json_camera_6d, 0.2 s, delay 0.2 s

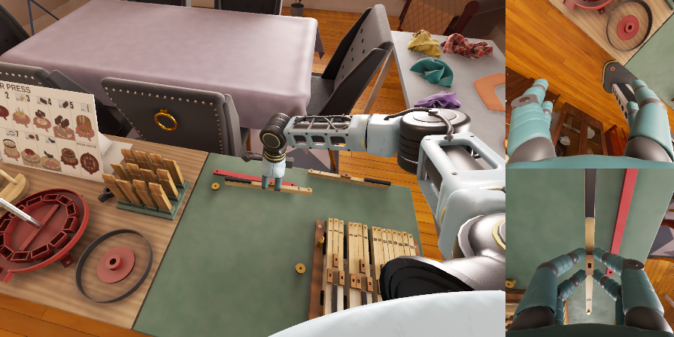R 59 45 775, 0 60 80, 14 -79 60, 7, tips 19 -12 131, 19 12 131, -19 11 131, -19 -12 130. L -489 205 294, 0 61 79, 91 -33 25, 112, tips 19 66 131, 19 -66 131, -19 -66 131, -19 66 131. Base. Camera 730, 0 -61 -79
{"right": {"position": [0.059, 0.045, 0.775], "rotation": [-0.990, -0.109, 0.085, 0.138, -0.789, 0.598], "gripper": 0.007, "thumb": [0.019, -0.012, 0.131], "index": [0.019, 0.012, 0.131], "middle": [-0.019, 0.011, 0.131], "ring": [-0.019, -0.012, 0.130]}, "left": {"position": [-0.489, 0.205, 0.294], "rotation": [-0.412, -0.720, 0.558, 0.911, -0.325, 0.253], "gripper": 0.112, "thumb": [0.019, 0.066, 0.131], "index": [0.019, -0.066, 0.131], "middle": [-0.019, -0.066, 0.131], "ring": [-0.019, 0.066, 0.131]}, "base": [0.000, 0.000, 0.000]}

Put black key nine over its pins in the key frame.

{"right": {"position": [0.135, 0.081, 0.703], "rotation": [-0.947, 0.254, -0.198, -0.321, -0.751, 0.577], "gripper": 0.000, "thumb": [0.019, -0.005, 0.129], "index": [0.019, 0.001, 0.127], "middle": [-0.019, 0.003, 0.128], "ring": [-0.019, -0.003, 0.127]}, "left": {"position": [-0.488, 0.205, 0.293], "rotation": [-0.412, -0.721, 0.557, 0.911, -0.325, 0.254], "gripper": 0.112, "thumb": [0.019, 0.066, 0.131], "index": [0.019, -0.066, 0.131], "middle": [-0.019, -0.066, 0.131], "ring": [-0.019, 0.066, 0.131]}, "base": [0.000, 0.000, 0.000]}
